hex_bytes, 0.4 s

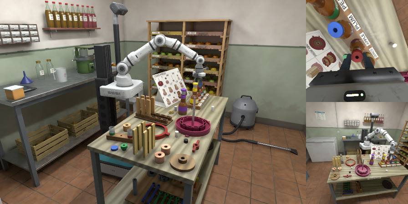R 396 481 1673, 0 100 0, 55 0 -83, 36. Base. Camera 647, 0 35 93, 100 0 0

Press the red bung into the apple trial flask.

7F47FA888800800800C30800800800
